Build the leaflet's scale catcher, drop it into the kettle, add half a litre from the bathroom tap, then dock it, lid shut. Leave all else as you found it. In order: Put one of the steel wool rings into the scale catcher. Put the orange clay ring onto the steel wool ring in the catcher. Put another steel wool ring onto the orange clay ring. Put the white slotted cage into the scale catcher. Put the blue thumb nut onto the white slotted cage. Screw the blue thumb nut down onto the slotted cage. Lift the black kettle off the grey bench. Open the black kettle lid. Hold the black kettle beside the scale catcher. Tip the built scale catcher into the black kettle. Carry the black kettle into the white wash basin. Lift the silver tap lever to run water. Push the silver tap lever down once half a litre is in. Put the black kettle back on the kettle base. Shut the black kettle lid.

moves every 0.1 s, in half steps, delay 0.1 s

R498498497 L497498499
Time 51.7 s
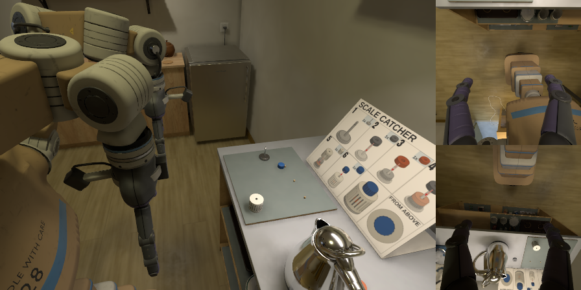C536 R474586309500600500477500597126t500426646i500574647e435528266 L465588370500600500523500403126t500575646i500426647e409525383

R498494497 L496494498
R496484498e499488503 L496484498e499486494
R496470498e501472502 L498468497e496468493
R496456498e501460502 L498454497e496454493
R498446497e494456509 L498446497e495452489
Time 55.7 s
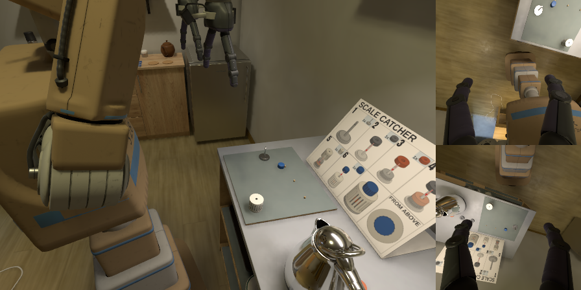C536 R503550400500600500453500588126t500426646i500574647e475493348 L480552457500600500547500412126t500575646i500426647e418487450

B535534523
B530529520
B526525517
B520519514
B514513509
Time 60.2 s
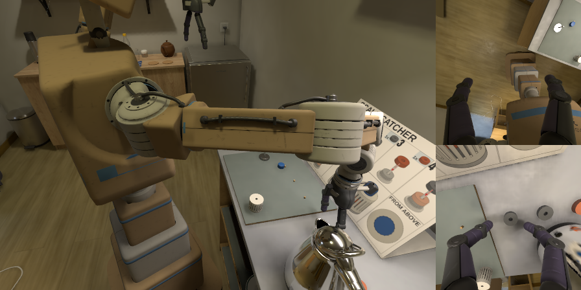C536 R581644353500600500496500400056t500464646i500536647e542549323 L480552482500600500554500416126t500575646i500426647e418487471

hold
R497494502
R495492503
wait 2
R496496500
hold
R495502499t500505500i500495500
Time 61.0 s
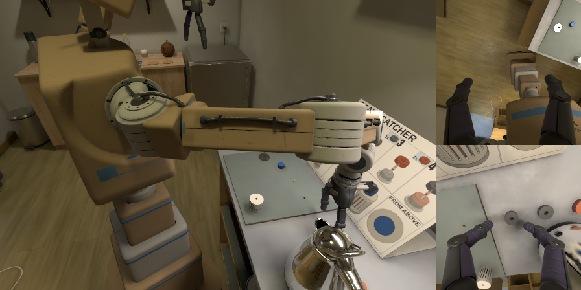C536 R581643353500600500496500400056t500464646i500536647e542549323 L480552482500600500554500416126t500575646i500426647e418487471

R492514491
R490528487t500505500i500495500
R492536491t500505500i500495500
R495534496499500498500t500505500i500495500
R496528500t500505500i500495500
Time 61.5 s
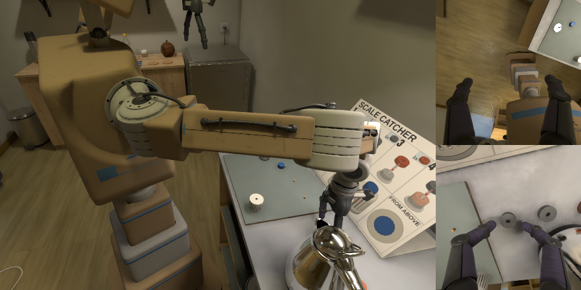C536 R580651351500600500496500400041t500472646i500529647e542553323 L480552482500600500554500416126t500575646i500426647e418487471

R497516502t500505500i500495500
R497506502500500500500t500505500i500495500
Rt500505500i500495500
Rt500499500i500498500
Rt500505498i500492497
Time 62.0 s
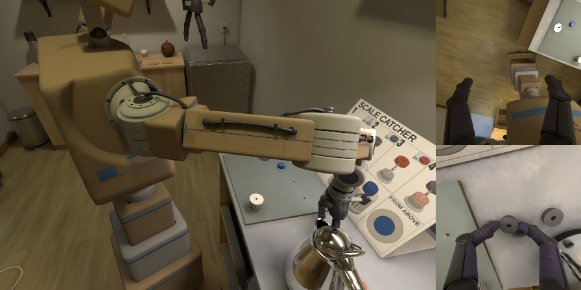C536 R580653352500600500496500400031t500477646i500524647e542554324 L480552482500600500554500416126t500575646i500426647e418487471

Rt500511496i500483494
R495484503t500517494i500476491
R492454510
R486432527t500516494
R471434557
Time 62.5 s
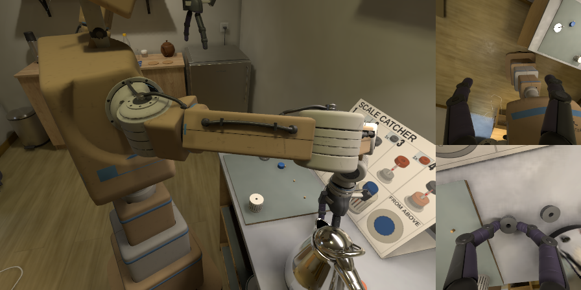C536 R579646354500600500496500400027t500478645i500522646e542550322 L480552482500600500554500416126t500575646i500426647e418487471

R461448582
R456454597
R456458597
R455468595
R452476599
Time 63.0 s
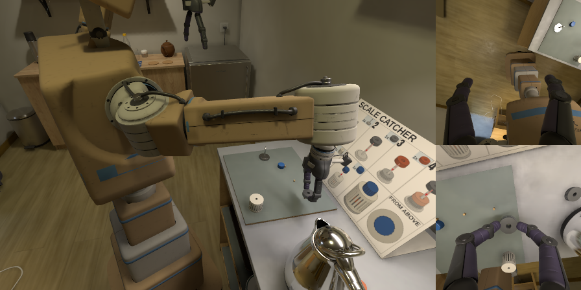C536 R569635377500600500496500400027t500478645i500522646e543545334 L480552483500600500554500416126t500575646i500426647e418487471

R452488602
R453494603
R453496601
R453496601e480496594
R450498603e471492599
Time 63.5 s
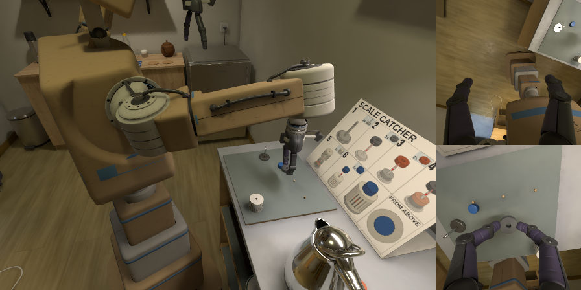C536 R558634403500600499496499400027t500478645i500522646e541545356 L480552482500600500554500416126t500575646i500426647e418487471

R452498602e464496599
R453496601
R453496601
R452498599 L497498499
R458498586
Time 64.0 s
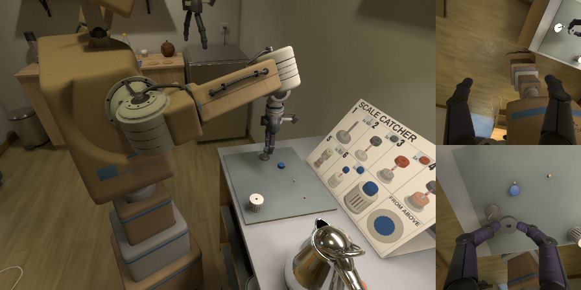C536 R546634429500600499496499400027t500478645i500522646e529546382 L480552483500600500554500416126t500575646i500426647e418487471

R475496548
hold
hold
hold
hold
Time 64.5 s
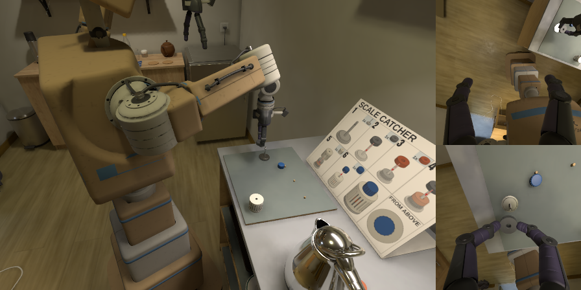C536 R543634436500600500496500400027t500478645i500522646e524547388 L480552483500600500554500416126t500575646i500426647e418487471

hold
R499498494
R499500491
hold
hold
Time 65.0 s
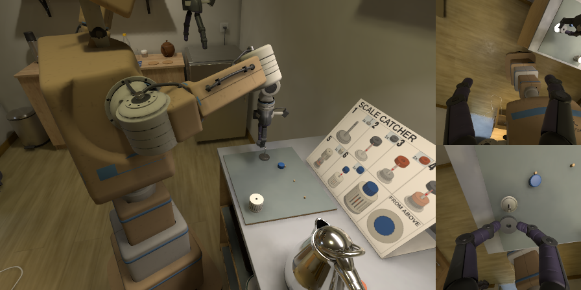C536 R544635435500600500496500400027t500478645i500522646e525547387 L480552483500600500554500416126t500575646i500426647e418487471

hold
R507500496
R519502496
R526502496
R521502496
R512504497
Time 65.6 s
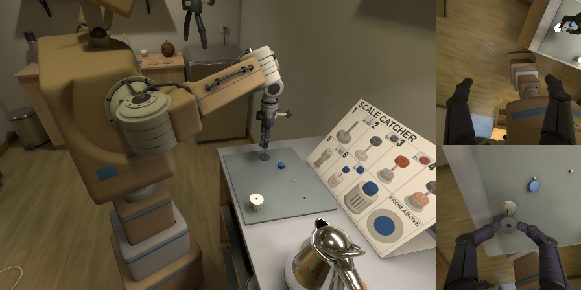C536 R548635435500600500496500400027t500478645i500522646e523549389 L480552483500600500554500416126t500575646i500426647e418487471

R502504496
R498504497
R498506497
R498510497
R497512495
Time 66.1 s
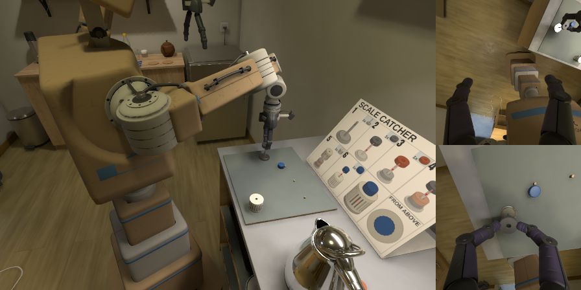C536 R549637435500600500496500400027t500478645i500522646e523551390 L480552483500600500554500416126t500575646i500426647e418487471

R497522495
R497534495
R496542498
R496540498
R496528498
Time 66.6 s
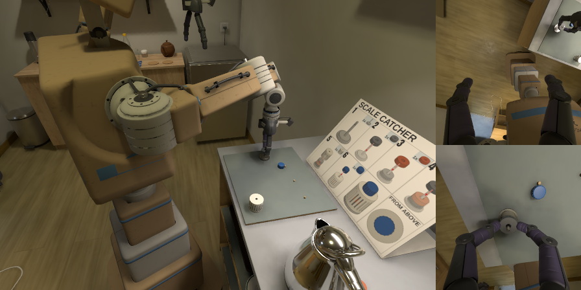C536 R549646435500600500496500400027t500478645i500522646e521557391 L480552483500600500554500416126t500575646i500426647e418487471

R498516497
hold
hold
hold
hold
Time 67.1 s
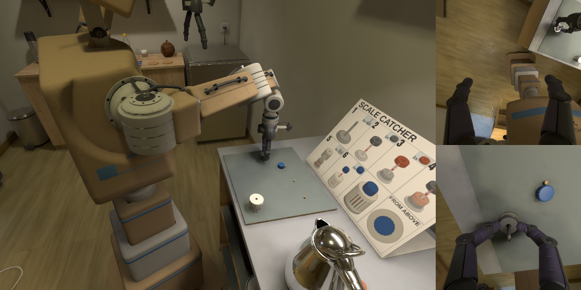C536 R549649435500600500496500400027t500478645i500522646e521559391 L480552483500600500554500416126t500575646i500426647e418487471

hold
R495496496
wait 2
R497496495
hold
Rt500512496i500483494
Rt500504499i500494499
Rt500499500i500501500
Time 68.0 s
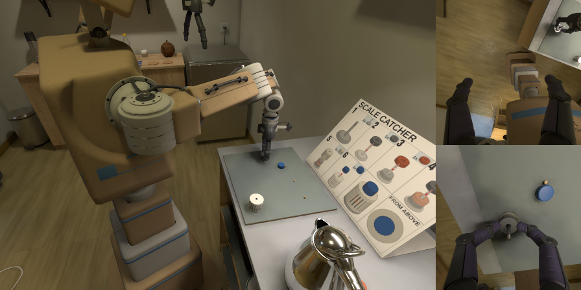C536 R549649435500600500496500400028t500478645i500522646e521559391 L480552483500600500554500416126t500575646i500426647e418487471

Rt500497500i500503500
Rt500495500i500504500
Rt500487500i500513500
Ri500511500
hold
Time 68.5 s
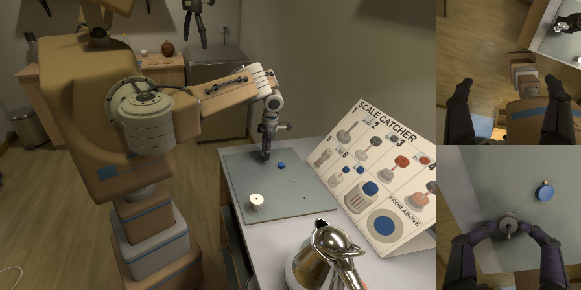C536 R549649435500600500496500400051t500466646i500533647e521559391 L480552483500600500554500416126t500575646i500426647e418487471

Rt500498500
hold
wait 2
R497490495
R497458495
R498424489
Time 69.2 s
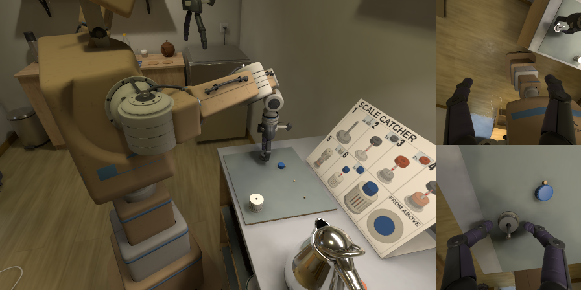C536 R549646435500600500496500400056t500464646i500536646e522557391 L480552483500600500554500416126t500575646i500426647e418487471

R506424468
R516446441500502500500
R526474416500504500500
R533494400499504503500
R536502394499504503500
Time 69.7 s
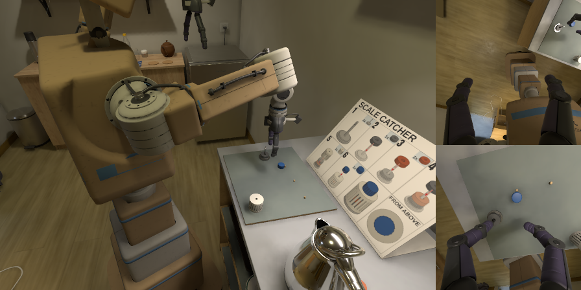C536 R554635420501600500495500400056t500464646i500536646e534546373 L480552483500600500554500416126t500575646i500426647e418487471

R535504392498506501500
R535504395500506500500
R534504398500504500500
R534502398498504501500
R536502397498506501500
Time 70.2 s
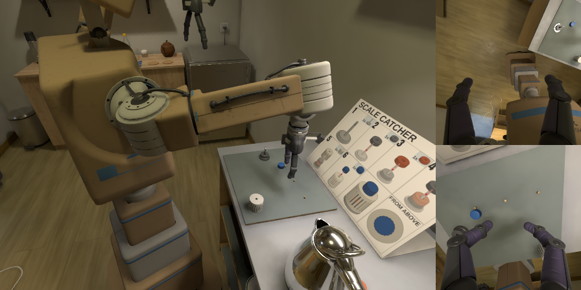C536 R564637394500600500490500400056t500464646i500536646e542545349 L480552483500600500554500416126t500575646i500426647e418487471

R537502398
R535504399500504500500
R534504398500506500500
R534502398500506500500
R535502399
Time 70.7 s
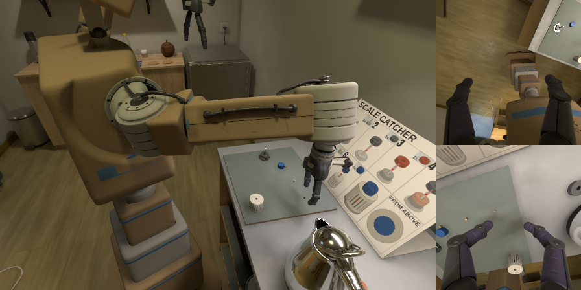C536 R574638367500600501485501401056t500464646i500536646e542546329 L480552482500600500554500416126t500575646i500426647e418487471

R535502399499504498500
R535502399499506498500
R535502399497506499500
R533502400498504501500
R532504399500504500500
